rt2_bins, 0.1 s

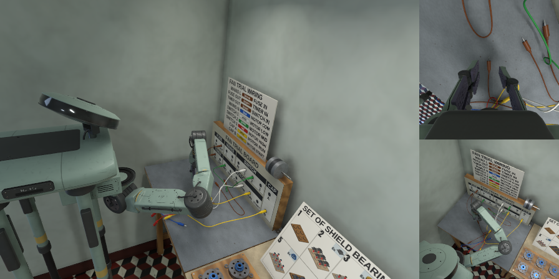R 631 106 89, 7 10 -99, 80 -60 0, 41. Base. Camera 185 -874 867, 40 79 -46, 90 -42 7

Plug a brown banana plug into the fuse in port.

0 125 125 124 128 128 128 168 128 128 128
